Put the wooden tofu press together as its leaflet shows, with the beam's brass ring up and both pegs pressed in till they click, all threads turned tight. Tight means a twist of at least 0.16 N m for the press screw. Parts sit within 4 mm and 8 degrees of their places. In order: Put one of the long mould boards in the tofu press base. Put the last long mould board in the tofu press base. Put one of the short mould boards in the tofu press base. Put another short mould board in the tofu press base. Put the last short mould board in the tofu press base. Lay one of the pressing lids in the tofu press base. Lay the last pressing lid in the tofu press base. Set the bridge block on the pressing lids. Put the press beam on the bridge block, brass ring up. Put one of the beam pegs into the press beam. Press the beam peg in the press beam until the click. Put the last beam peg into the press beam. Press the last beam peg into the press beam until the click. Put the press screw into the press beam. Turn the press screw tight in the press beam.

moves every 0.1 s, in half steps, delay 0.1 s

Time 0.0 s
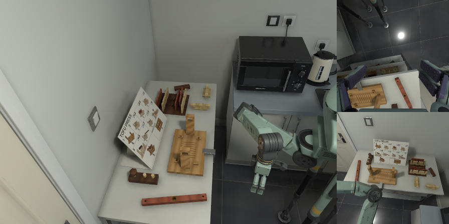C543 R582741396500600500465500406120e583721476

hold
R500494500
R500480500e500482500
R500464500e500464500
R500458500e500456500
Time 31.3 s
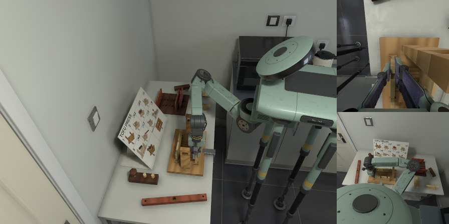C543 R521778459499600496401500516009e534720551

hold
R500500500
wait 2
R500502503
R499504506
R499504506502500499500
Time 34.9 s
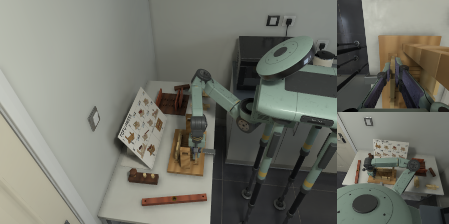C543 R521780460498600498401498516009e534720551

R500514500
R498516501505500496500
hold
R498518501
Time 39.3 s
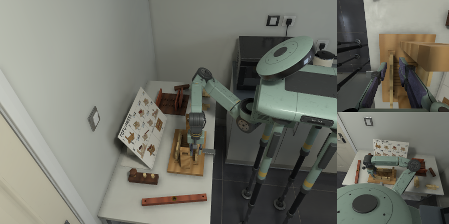C543 R520773463500600500401500516030e536717551

R461462582
R457468592500502500500
R455472596
R456474595
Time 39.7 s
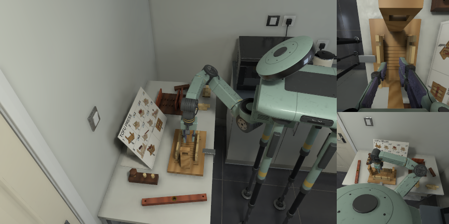C543 R511765480500600499401500517030e545720561

R455476596
R456480595e542498523
R455482596e546484518
R455484596503502500500e537486512
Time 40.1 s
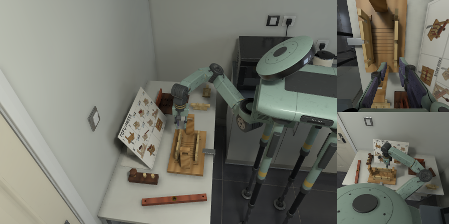C543 R501759501500600499401500517030e555723569

R453484597e524502512
R453486597e517504510
R453490597e521482502
R454492599e519478498
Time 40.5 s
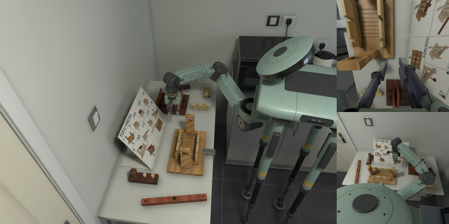C543 R491756522500600499402500518030e561722572

R454492599
R454494599501502502500
R456498598
R459500598
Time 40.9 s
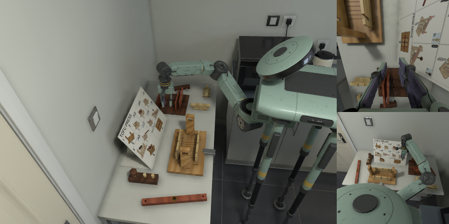C543 R481754544500600499402500518030e563720571

R460500600
R460502600
R460504600503502500500
R463510600
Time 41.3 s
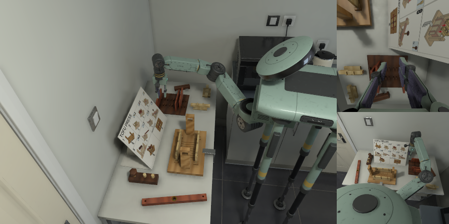C543 R472754566500600499402500519030e559722570

R464518599
R469534588
R473546570
R480550547
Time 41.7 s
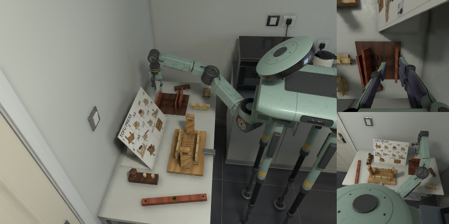C543 R465760586501600499402501519030e550724566

R488548524
R493536510
R495520504
R498510501
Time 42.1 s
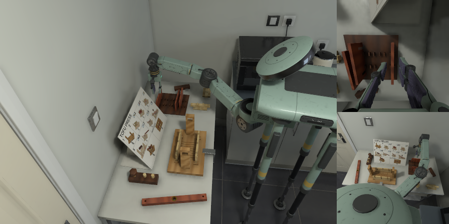C543 R463769591500600499402500519030e547729566

hold
R500504500
hold
hold
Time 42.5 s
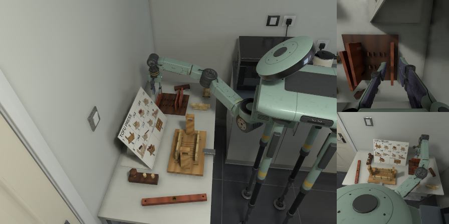C543 R463770591500600500402500519030e547730566

hold
R504518505
R504538509
R504550509
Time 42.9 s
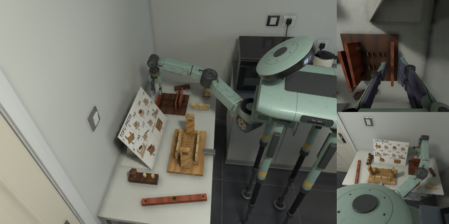C543 R464772592500600500402500519030e548731567

R502554503
R501554502
R501550502
R500530500
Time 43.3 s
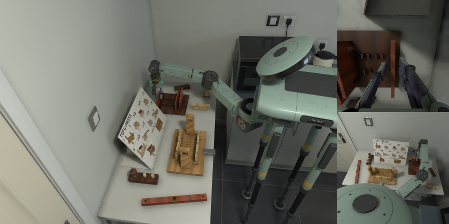C543 R464784593500600500402500519030e550736569

hold
R500498500
R498498501501500502470
hold
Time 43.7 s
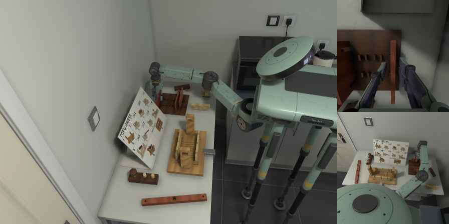C543 R464786593500600500402500519030e551738570

R500500500500500500500
hold
hold
hold
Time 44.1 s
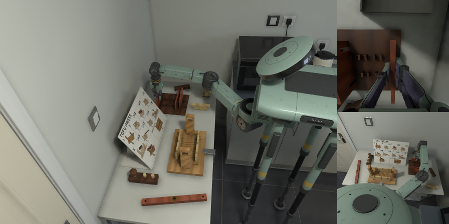C543 R464786593500600500402500519010e551738570

hold
hold
hold
hold
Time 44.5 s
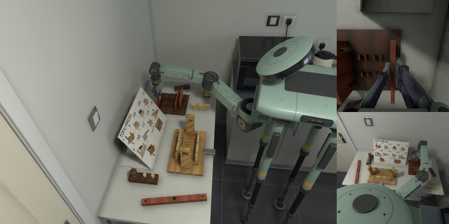C543 R464786593500600500402500519009e551738570

R500476500
R503448498
R512424483
R524416465
